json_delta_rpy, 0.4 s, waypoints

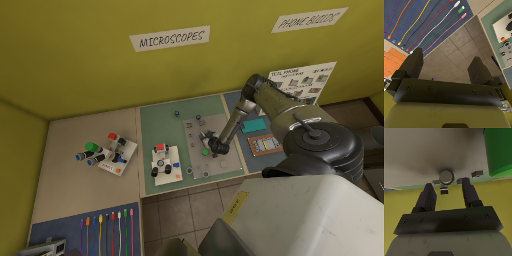R 307 -306 811, 66 -23 -72, 32 95 0, 55. L 325 375 1142, 0 0 -100, 0 -100 0, 94. Base. Head -50 69. Camera 196 -43 1646, 23 -28 -93, -77 -64 0

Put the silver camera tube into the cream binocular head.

{"right": {"position": {"x": 17.9, "y": -5.8, "z": -18.0}, "rotation": {"roll": 0.0, "pitch": -0.2, "yaw": -0.5}, "grip": 0.57}, "left": {"position": {"x": -0.2, "y": -0.3, "z": 1.0}}, "base": {"forward": -0.4, "left": 0.2, "turn_left": 0.0}, "head": {"pan": 0.1, "tilt": 0.0}}
